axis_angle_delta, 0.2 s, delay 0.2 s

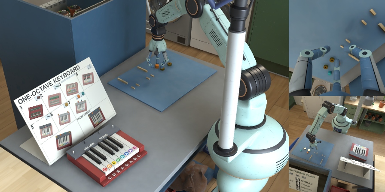R 586 -120 101, -1 0 -100, 99 16 -1, 40, tips 0 -28 147, 24 14 147, -24 14 147. Base. Camera -574 1156 1140, 57 -58 -59, -71 -71 1

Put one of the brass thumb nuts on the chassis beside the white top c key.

position: 3.4 -10.9 -1.4; rotation: -0.02 -0.03 1.00 17.4; gripper: 4.0; index: 0.0 0.0 0.0; middle: 0.0 0.0 0.0
base: 0.0 0.0 0.0
